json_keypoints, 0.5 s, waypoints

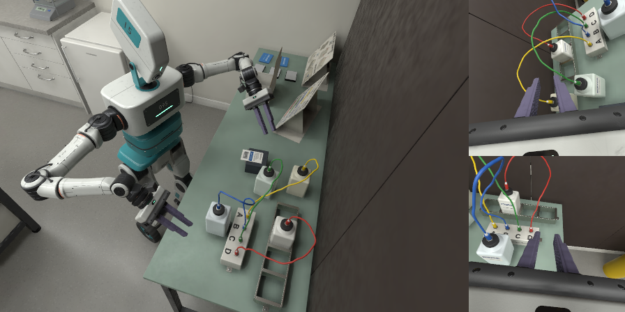R 573 -326 305, 76 24 -61, 30 -95 0, 30. L 573 203 386, 74 -38 -56, -67 -32 -67, 30. Base. Camera 937 -607 1217, -36 54 -76, 80 60 5
{"right": {"points": [482.3, -354.2, 377.9, 565.5, -302.0, 304.6, 580.5, -349.5, 304.8]}, "left": {"points": [484.8, 248.9, 453.6, 556.4, 195.2, 369.8, 590.1, 211.4, 403.2]}, "base": [0.0, 0.0, 0.000]}

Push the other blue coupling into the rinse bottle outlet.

{"right": {"points": [482.3, -354.3, 377.8, 565.5, -302.1, 304.5, 580.6, -349.6, 304.7]}, "left": {"points": [508.1, 220.8, 420.1, 569.6, 163.7, 330.7, 598.1, 153.8, 370.7]}, "base": [-0.2, -0.1, 0.000]}
